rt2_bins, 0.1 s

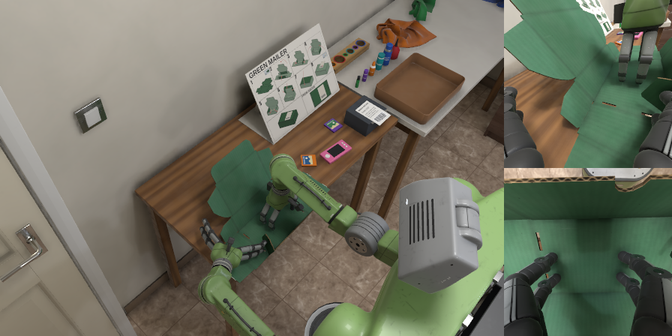R 536 -180 797, 1 0 -100, -4 100 0, 89, tips 19 -53 146, 18 53 146, -18 53 146, -18 -53 147. L 580 -10 828, 50 -80 -33, -87 -46 -20, 126, tips 18 101 127, 18 -101 129, -18 -102 129, -18 102 129. Base. Camera -2 523 2182, 42 -45 -79, -72 -69 0

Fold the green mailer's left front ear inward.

0 128 128 128 128 128 128 62 128 128 128 128 128 128 128 128 128 128 128 128 127 123 124 124 137 129 0 128 128 128 128 128 128 128 128 128 128 128 128 128 128 128
